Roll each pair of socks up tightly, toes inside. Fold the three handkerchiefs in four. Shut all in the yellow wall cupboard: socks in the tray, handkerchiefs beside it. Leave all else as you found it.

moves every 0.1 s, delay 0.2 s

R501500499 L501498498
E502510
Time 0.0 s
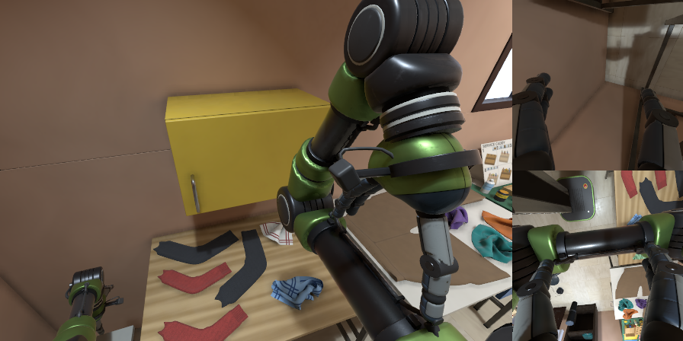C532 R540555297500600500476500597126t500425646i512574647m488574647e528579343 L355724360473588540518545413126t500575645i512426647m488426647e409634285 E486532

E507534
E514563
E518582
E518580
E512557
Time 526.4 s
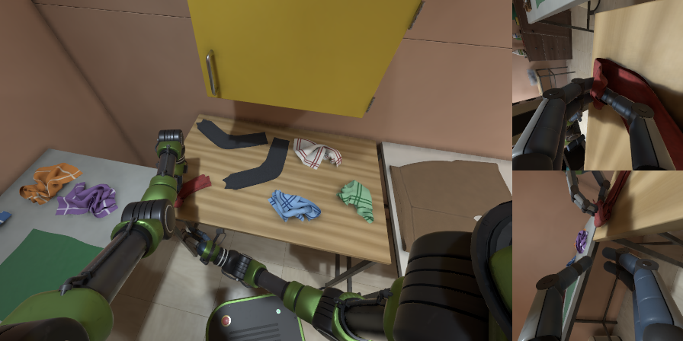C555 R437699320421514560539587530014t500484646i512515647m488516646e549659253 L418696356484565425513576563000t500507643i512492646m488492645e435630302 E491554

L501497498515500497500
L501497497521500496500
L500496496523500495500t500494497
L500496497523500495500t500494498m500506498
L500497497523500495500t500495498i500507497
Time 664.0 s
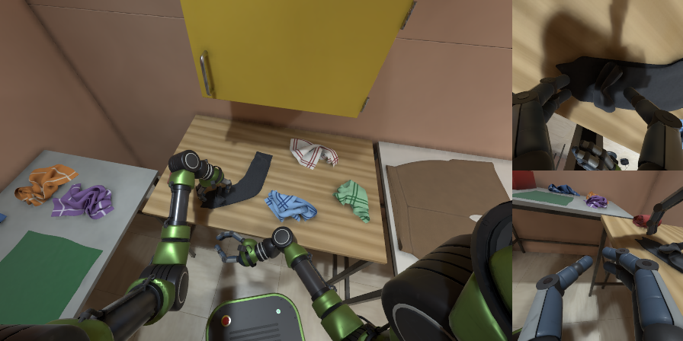C555 R466696310409521535529474592014t500484645i512515647m488515647e559653234 L457691359497600499595503531077t500547645i512453647m488454646e442648269 E491554

L506497501499500503500t500493500i500505500m500506500
L506497501499500504500t500495500i500505500m500505500
L506497501499500504500i500505500m500505500
L506497501499500504500t500496500i500505500m500505500
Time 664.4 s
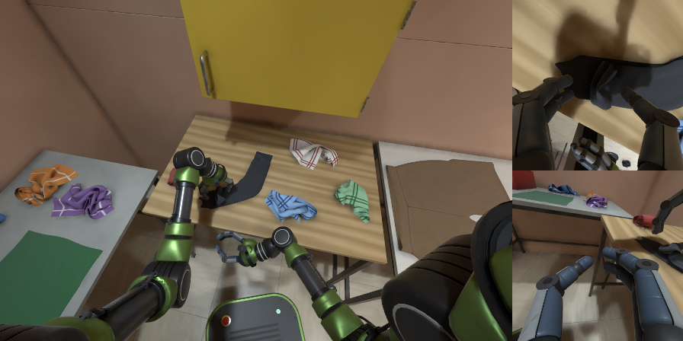C555 R466696310409521535529474592014t500484645i512515647m488515647e559653234 L459689360493600498595508531067t500542645i512457647m488458646e443648270 E491554

L505499501499500503500i500505500m500505500
L505500501499500503500t500495500i500505500m500505500
L505502501499500503500t500496500i500505500m500505500
L505502501499500503500t500498500i500501500m500501500
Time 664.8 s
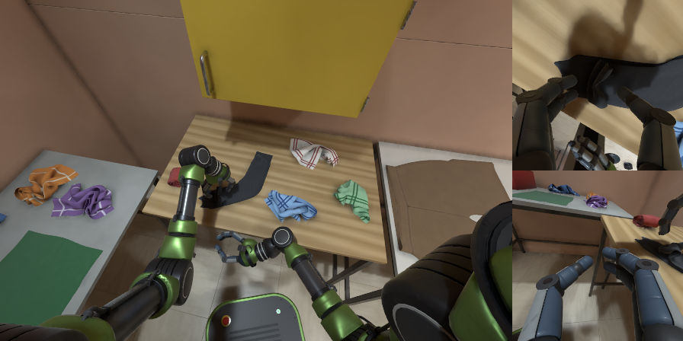C555 R466696310409521535529474592014t500484645i512515647m488515647e559653234 L461689360488599496594512531055t500536645i512463647m488464646e444647272 E491554

L505502501499500503500t500494499i500505499m500505499
L505502501499500503500t500499500i500501500m500501500
L503503500500500501500t500495499i500504499m500504499
L502505500501500498500t500499501i500503501m500502501
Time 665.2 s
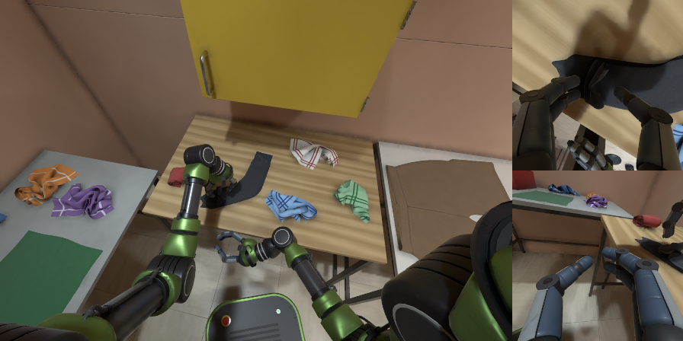C555 R466696310409521535529474592014t500484645i512515647m488515647e559653234 L463690361485599495594516531047t500532645i512467647m488468646e446646273 E491554

L500506499502500496500t500497500i500503500m500502500
L499507499502500495500t500492498i500506499m500506499
L499507499502500495500t500501500i500501500m500501500
L499507499502500495500
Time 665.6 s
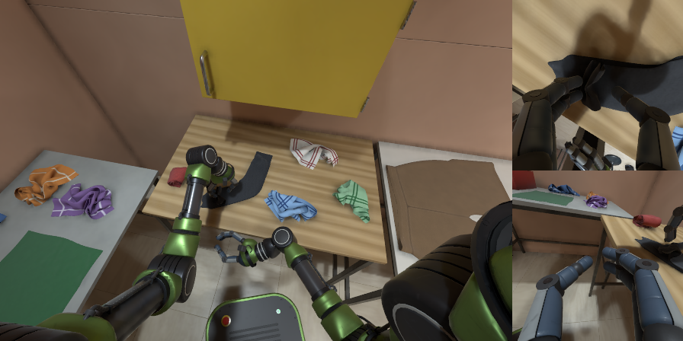C555 R466696310409521535529474592014t500484645i512515647m488515647e559653234 L463691361485599495594515531041t500529645i512471647m488471646e446646273 E491554

L499507499501500495500m500498501
L499507498501500495500
L499504499501500496500
L500502499
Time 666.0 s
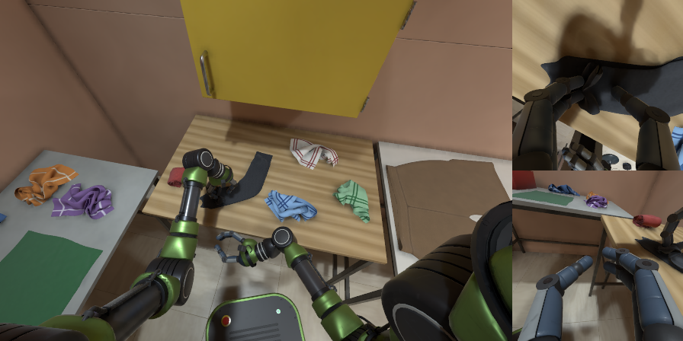C555 R466696310409521535529474592014t500484645i512515647m488515647e559653234 L463694361491600497595509531039t500529645i512472646m488473646e444647272 E491554

hold
hold
hold
L500500499
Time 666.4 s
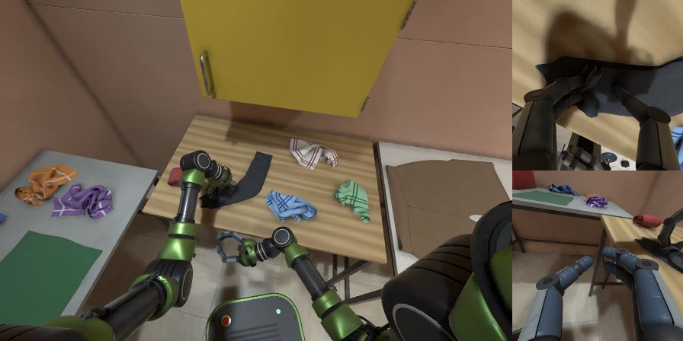C555 R466696310409521535529474592014t500484645i512515647m488515647e559653234 L463695361495600498595506531040t500529645i512472647m488472647e444647271 E491554

hold
L499501499501500499500
Lt500502500i500497500m500497500
L498501498
L498500498t500504500i500496500m500495500
L497500498500500499500t500504500i500497500m500495500
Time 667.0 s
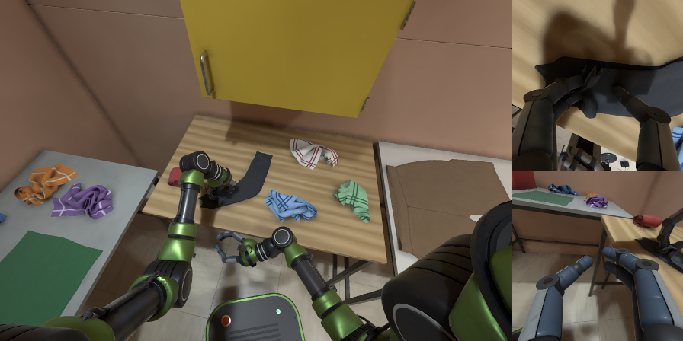C555 R466696310409521535529474592014t500484645i512515647m488515647e559653234 L463695361495600499595505531042t500530645i512471647m488471647e444647270 E491554

L497500498t500506500i500496500m500494500
L496500498t500506500
L496500498501500499500t500507500i500496500m500496500
Lt500506500i500496500
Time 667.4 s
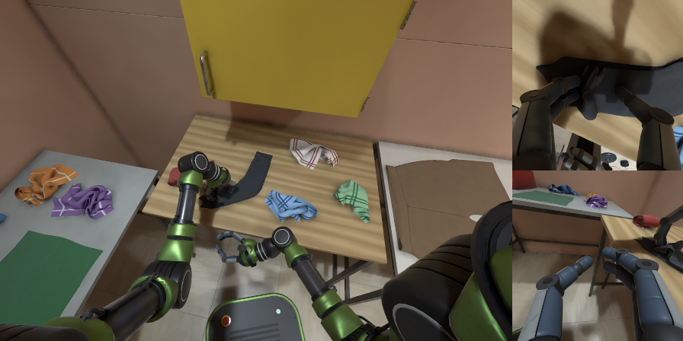C555 R466696310409521535529474592014t500484645i512515647m488515647e559653234 L462696361496600499595504531051t500535645i512467647m488466647e443648270 E491554

L497500498t500507500i500495500m500496500
L497500498m500497500
L497500498t500506500i500495500m500496500
L497499498500500499500
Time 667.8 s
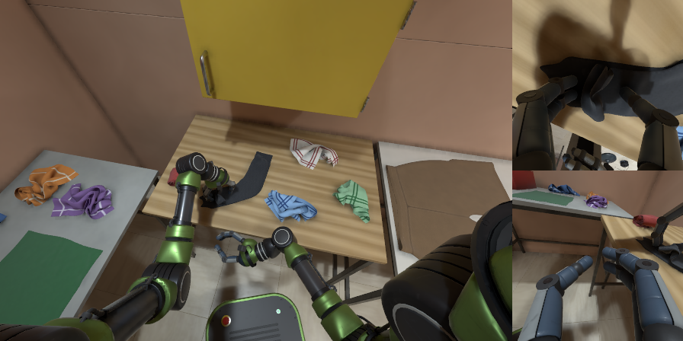C555 R466696310409521535529474592014t500484645i512515647m488515647e559653234 L461696360497600499595503531063t500542645i512463647m488462647e443648269 E491554

L497499498t500505500i500496500m500496500
L497499498i500497500
L497500498t500504500i500496500m500495500
L497500498
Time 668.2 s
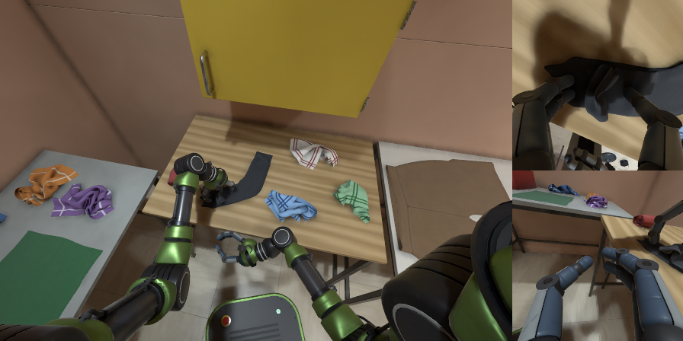C555 R466696310409521535529474592014t500484645i512515647m488515647e559653234 L460696360498600499595502531072t500547645i512458647m488458647e442648269 E491554

L497499498t500504500i500495500m500495500
L497499498501500499500m500497500
L497499498t500505500i500495500m500496500
L497500498i500497500
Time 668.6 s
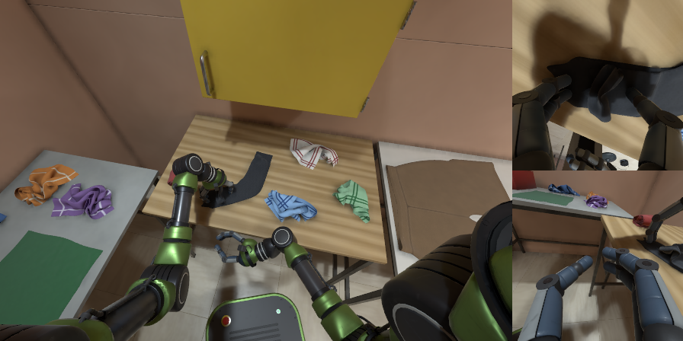C555 R466696310409521535529474592014t500484645i512515647m488515647e559653234 L459696360498600499595502531080t500551645i512454647m488454647e442648268 E491554

L497500499t500502501
L498500499t500498500
Lt500497500
Lt500496500
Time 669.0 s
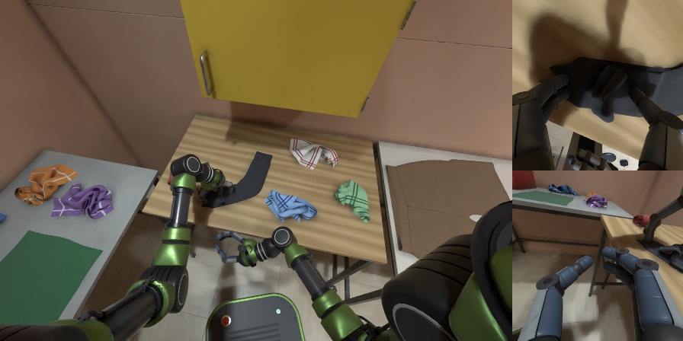C555 R466696310409521535529474592014t500484645i512515647m488515647e559653234 L458696359499600500595501531087t500555646i512451647m488451647e442649268 E491554

Lt500497500
hold
Lt500498500
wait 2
L500500499
L500502499
L500503499
L500503499t500500501
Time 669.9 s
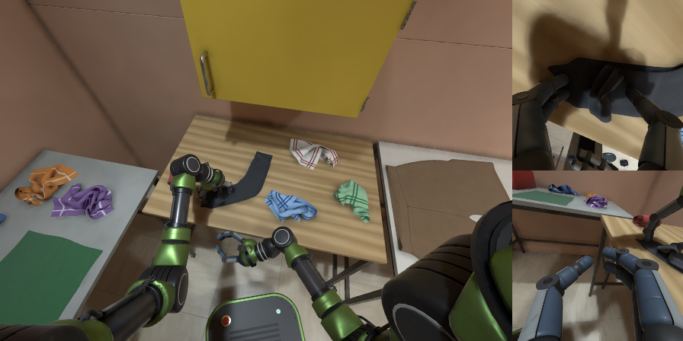C555 R466696310409521535529474592014t500484645i512515647m488515647e559653234 L458696359499600500595501531082t500550645i512451647m488451647e441649268 E491554

L500503499t500501500
Lt500499500i500501500m500501500
L501503499t500495500i500504500m500504500
Lt500496500
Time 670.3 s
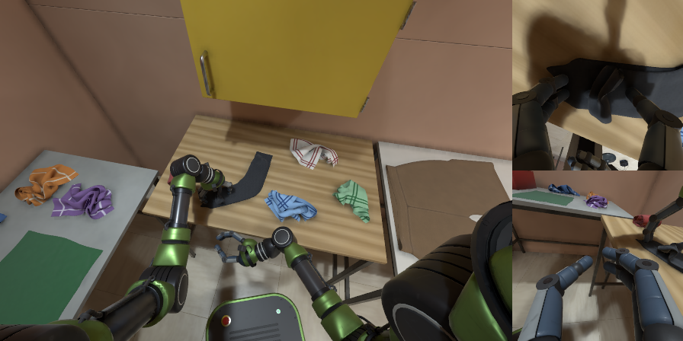C554 R471696318408521534528474592014t500484645i512515647m488515647e565653243 L463697367499600501595500532083t500550646i512451647m488451647e447649275 E491554

L502502499i500502500m500503500
L502502499499500500500t500491500i500505500m500506500
L502502500t500498500i500501500m500501500
L502502500t500494500i500505500m500505500
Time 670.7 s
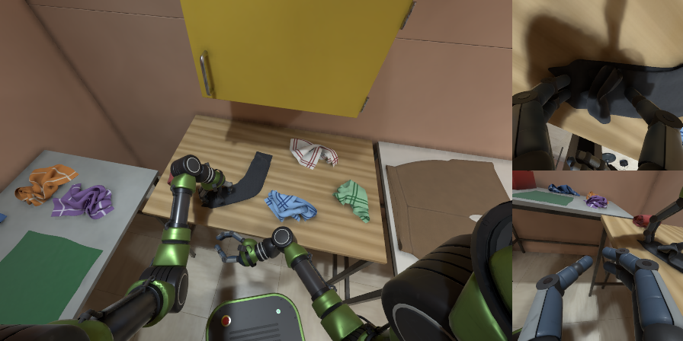C554 R471696318408521534528474592014t500484645i512515647m488515647e565653243 L463697368500600501595500532078t500548645i512453647m488453646e447649275 E491554

L503502500i500504500m500504500
Lt500494500i500505500m500505500
L503502500t500494500i500505500m500505500
Li500505500m500505500
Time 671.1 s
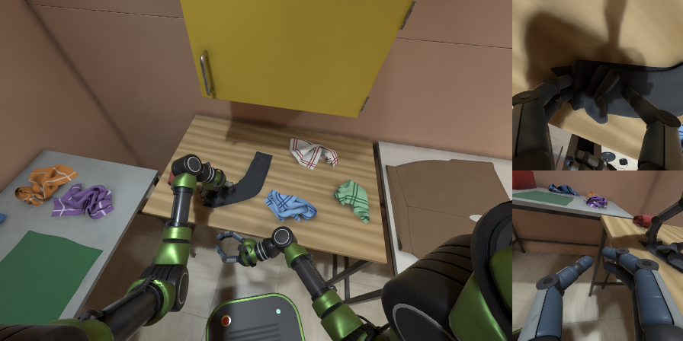C554 R471696318408521534528474592014t500484645i512515647m488515647e565653243 L464697368500600500595500532069t500543645i512457646m488458646e447649276 E491554

L502502499t500495500i500505500m500505500
L502502499500500500500t500495500i500505500m500505500
L503502500i500505500m500505500
Lt500495500i500505500m500505500
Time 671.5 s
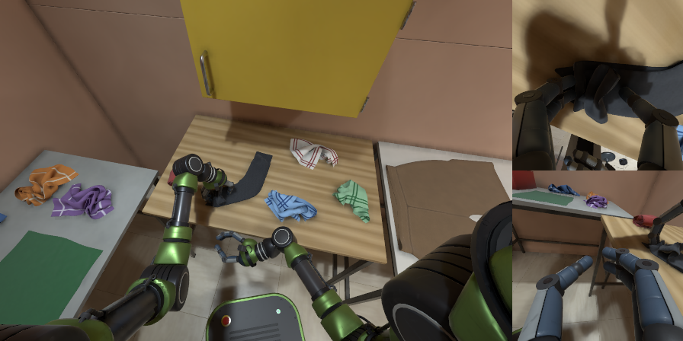C554 R471696318408521534528474592014t500484645i512515647m488515647e565653243 L465697368500600500595500532060t500539645i512462646m488462646e448649276 E491554

L503502500i500505500m500505500
Lt500495500i500505500m500505500
L502502500i500505500m500505500
L502502500t500491501i500505500m500505500
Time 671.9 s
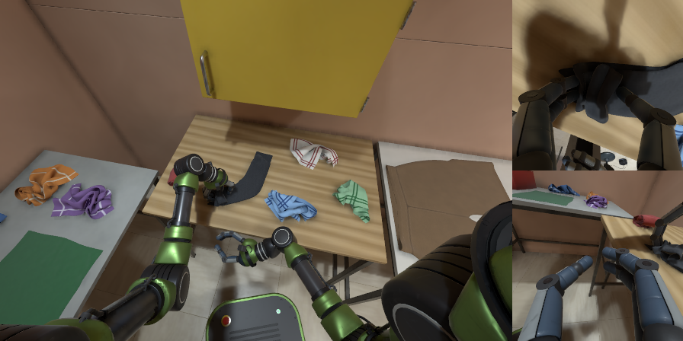C554 R471696318408521534528474592014t500484645i512515647m488515647e565653243 L466697368500600500595500532052t500536645i512467646m488467646e448649277 E491554

L503502500t500491501i500505500m500505500
L503502499500500499500t500496500i500505500m500505500
Lt500495500i500505500m500505500
Lt500496499i500502500m500502500
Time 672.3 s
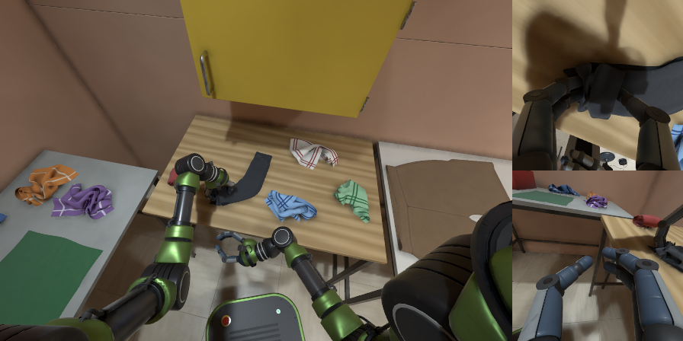C554 R471696318408521534528474592014t500484645i512515647m488515647e565653243 L467697369501600500595499532039t500529646i512472646m488472646e448648277 E491554

Lt500491498i500505499m500505499
Lt500486496i500509498m500509498
L500502499i500509498m500509498
Lt500505502i500498501m500498501
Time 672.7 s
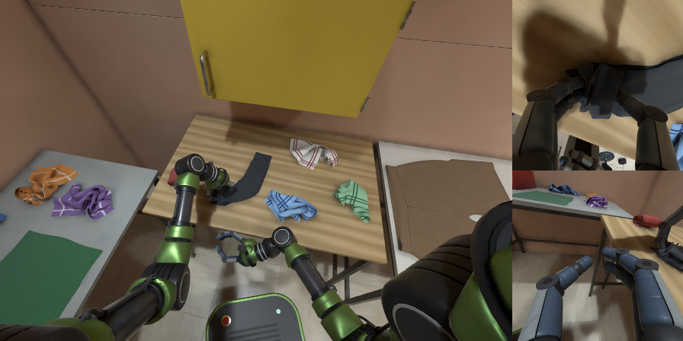C554 R471696318408521534528474592014t500484645i512515647m488515647e565653243 L467697369501600500595499532029t500523644i512477646m488476646e448649277 E491554

Lt500511504i500494502m500494502
Lt500512504i500492502m500492502
Lt500509503i500494502m500494502
Lt500508502
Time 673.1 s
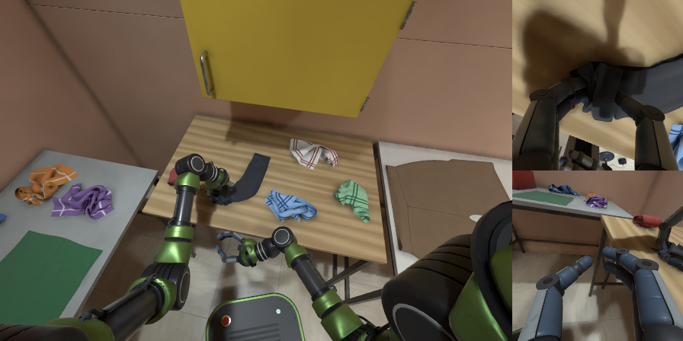C554 R471696318408521534528474592014t500484645i512515647m488515647e565653243 L467697369501600500595499532027t500522645i512478646m488478646e448648277 E491554

Lm500497501
hold
hold
Lt500502500i500499500m500499500
L500500499500500499500t500504500i500498500m500498500
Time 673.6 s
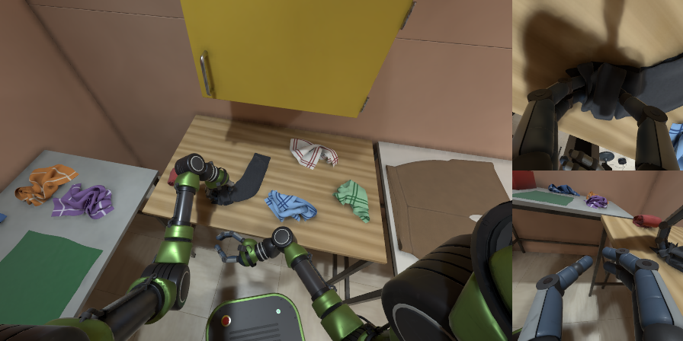C554 R471696318408521534528474592014t500484645i512515647m488515647e565653243 L467697369501600501595498532036t500528646i512475647m488475647e448648277 E491554

L501500499501500495500t500503500
L501499499503500491500t500505500i500496500m500496500
L501498499504499489500t500503500
L501498499504499487500t500501500
L500497498504500486500t500497500
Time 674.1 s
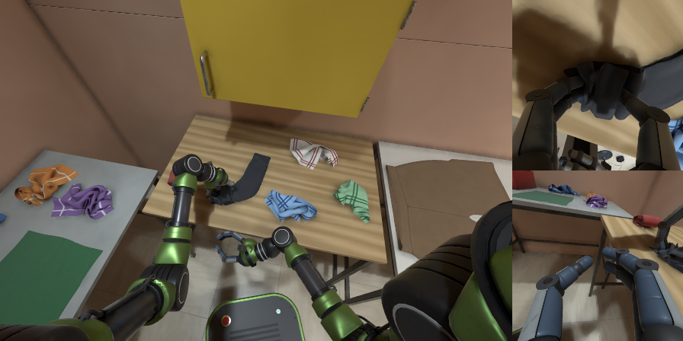C555 R466696310409521535529474592014t500484645i512515647m488515647e559653234 L463696361507600502595493531042t500531646i512472647m488472647e442648269 E491554

L499497498505500485500
L498497498506500484500t500497499
L497497498506500483500t500500499i500498499m500498500
L498497498506500483500t500501500i500498500
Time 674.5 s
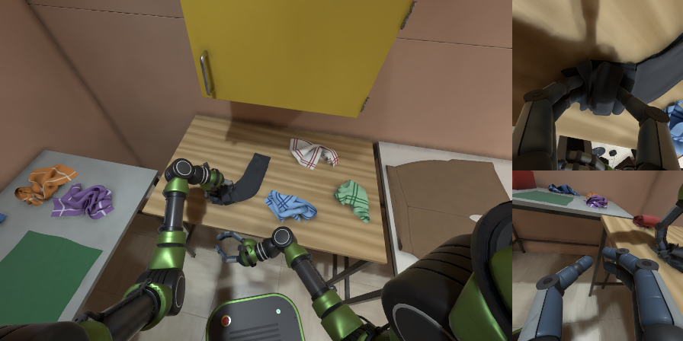C554 R471696318408521534528474592014t500484645i512515647m488515647e565653243 L468695369522597507592477532042t500529646i512471647m488471647e446650273 E491554

L498498498505500485500t500499500i500501500m500501500
L498499499504500488500t500495499i500505499m500505499
L498500499503500491500t500495500i500505500m500505500
L497501499502500493500i500504500m500505500
